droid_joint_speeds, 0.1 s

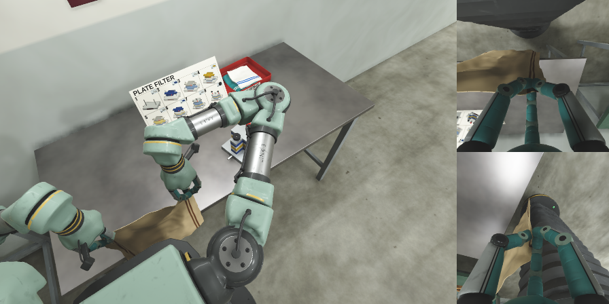R joints 100 53 -84 142 -110 115 53, 298 -215 269, -7 0 -100, -100 1 7, 2, tips 0 -8 145, 10 1 146, 4 7 142. L joints 80 12 -63 133 -145 154 173, 302 36 272, 0 0 -100, -45 89 0, 0, tips 0 5 147, 5 -3 147, -9 -8 146. Torso joints 461. Base. Camera -39 -178 913, 50 -28 -82, -55 -83 -5

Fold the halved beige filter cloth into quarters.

[-0.24, -0.01, -0.19, -0.07, -0.31, -0.16, -0.01, 0.71, 0.000, 0.000, 0.000, 0.000, 0.000, 0.000, 0.000, 0.000, 0.000, -0.24, 0.11, -0.19, 0.00, -0.24, -0.22, 0.02, 0.68, 0.000, 0.000, 0.000, 0.000, 0.000, 0.000, 0.000, 0.000, 0.000, 0.000, 0.000, 0.000, 0.00]
